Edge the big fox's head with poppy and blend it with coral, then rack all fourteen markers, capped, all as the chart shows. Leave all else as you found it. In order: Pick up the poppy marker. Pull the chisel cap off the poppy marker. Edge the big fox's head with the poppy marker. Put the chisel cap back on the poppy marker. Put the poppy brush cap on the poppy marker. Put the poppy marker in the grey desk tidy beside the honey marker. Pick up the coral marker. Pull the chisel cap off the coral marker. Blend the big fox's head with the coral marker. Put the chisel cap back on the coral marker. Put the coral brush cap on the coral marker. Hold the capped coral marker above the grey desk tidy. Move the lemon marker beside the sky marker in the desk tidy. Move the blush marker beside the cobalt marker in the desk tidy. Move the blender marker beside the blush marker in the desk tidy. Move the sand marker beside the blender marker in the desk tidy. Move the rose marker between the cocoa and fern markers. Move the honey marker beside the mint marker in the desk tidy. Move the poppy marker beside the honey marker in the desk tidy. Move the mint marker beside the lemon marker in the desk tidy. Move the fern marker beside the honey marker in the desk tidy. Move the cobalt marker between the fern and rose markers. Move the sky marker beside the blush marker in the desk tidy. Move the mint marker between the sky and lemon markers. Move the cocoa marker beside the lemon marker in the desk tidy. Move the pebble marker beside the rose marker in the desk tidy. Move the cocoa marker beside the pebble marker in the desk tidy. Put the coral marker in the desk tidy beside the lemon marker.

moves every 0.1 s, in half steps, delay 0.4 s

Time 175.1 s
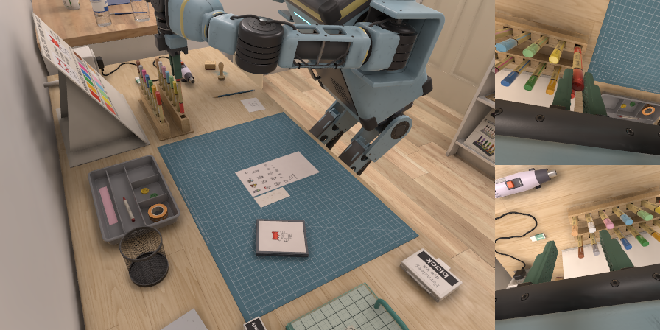C540 R435601543498600499544500410059e474568606 L453616487500600500546500411015e510573437

L502526499498502501500
L500542500
L500556500500500500500
L500552500
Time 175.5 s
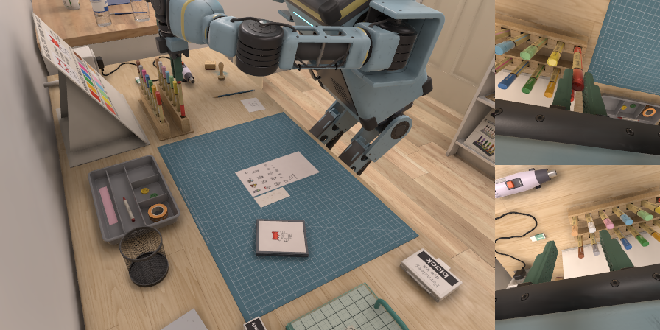C540 R435601543498600499544500410059e474568606 L454618487500600500546500411015e510574436

L499534498
L500518500
hold
hold
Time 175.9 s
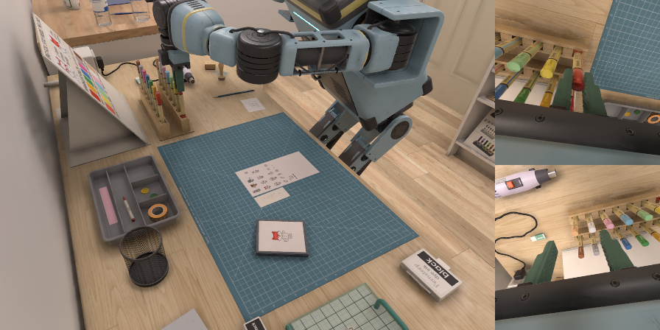C540 R435601543498600499544500410059e474568606 L454628487500600499545499411015e510579435

L500500500500500500514
hold
hold
hold
L500496500
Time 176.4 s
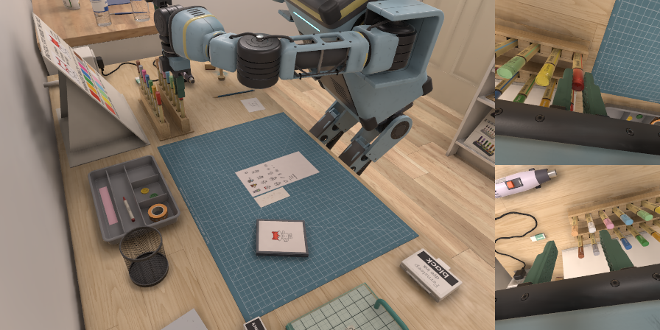C540 R435601543498600499544500410059e474568606 L454631487500600499545499411015e510581435

L500484500
L501468502500500500531
L509444504
L525426507
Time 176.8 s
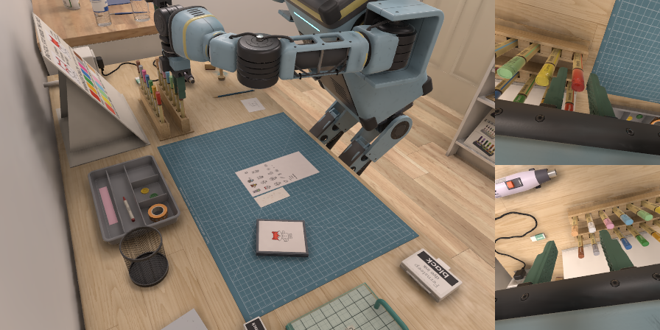C540 R435601543498600499544500410059e474568606 L454631487500600499545499411029e510581435

L552420516
L576424526
L583430528500500500500e512454478
L578438525e516442483
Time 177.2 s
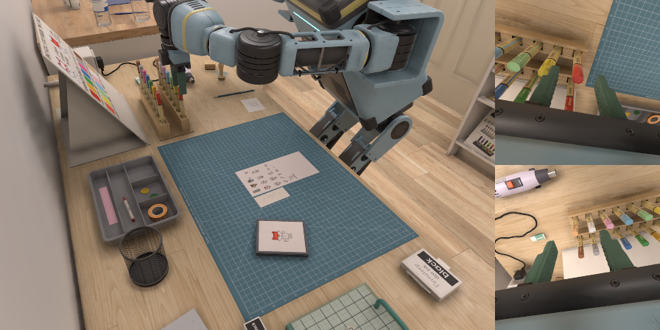C540 R435601543498600499544500410059e474568606 L454624488500600499545499411057e510578435

L559456518e514450490
L537472512
L518490505
hold
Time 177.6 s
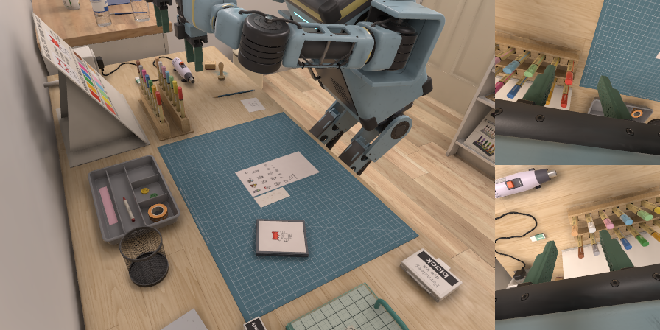C540 R435601543498600499544500410059e474568606 L468608492499600499545499411060e512569431

hold
hold
hold
hold
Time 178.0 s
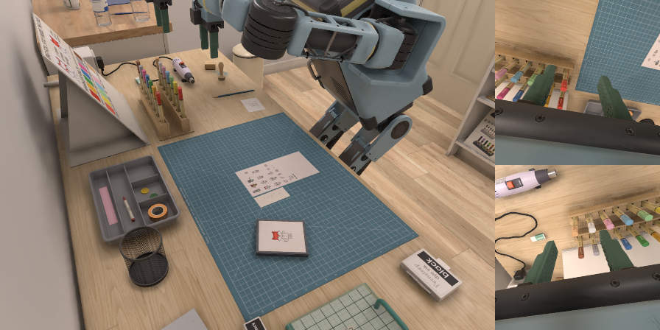C540 R435601543498600499544500410059e474568606 L477601495499600499545499411060e514562429

hold
hold
hold
hold
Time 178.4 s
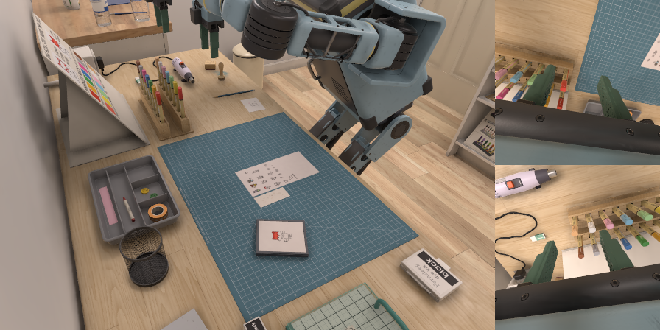C540 R435601543498600499544500410059e474568606 L477601495499600499545499411060e514562429

hold
hold
hold
hold
